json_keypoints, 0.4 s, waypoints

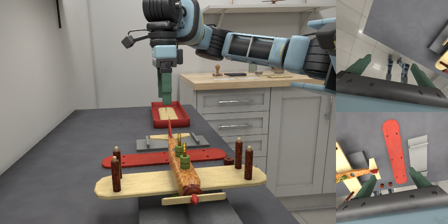R 487 -358 179, 1 0 -100, -24 -97 0, 90. L 444 169 202, 0 0 -100, 0 -100 0, 110. Base. Camera 713 254 288, -35 -91 -22, -93 36 -3
{"right": {"points": [486.0, -357.7, 298.7, 499.9, -304.8, 178.6, 473.4, -411.3, 178.8]}, "left": {"points": [444.2, 169.2, 322.2, 444.4, 104.0, 202.3, 444.3, 234.0, 202.1]}, "base": [0.0, 0.0, 0.000]}

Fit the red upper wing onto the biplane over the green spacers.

{"right": {"points": [480.8, -381.8, 214.2, 494.3, -329.5, 93.8, 467.9, -435.9, 94.6]}, "left": {"points": [444.5, 169.3, 322.4, 444.6, 104.2, 202.5, 444.5, 234.2, 202.3]}}
